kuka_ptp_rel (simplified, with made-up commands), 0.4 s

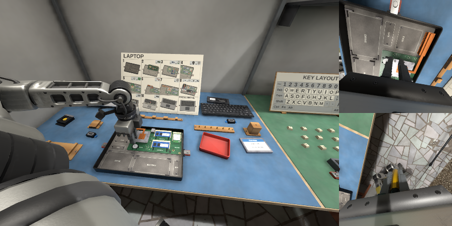R joints 97 78 -71 132 -71 108 81, 290 -290 195, 0 0 -100, -39 -92 0, 16. L joints 117 94 -128 131 -99 82 158, 286 357 30, 0 0 -100, 87 49 0, 16. Torso joints 301. Base. Head 36 39. Camera 109 50 424, 63 46 -63, 59 -81 0

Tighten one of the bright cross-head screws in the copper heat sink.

R: GRIP(0.0)
L: PTP_REL {A1 1.82, A2 0.78, A3 3.80, A4 0.80, A5 3.34, A6 4.57, A7 -0.32}
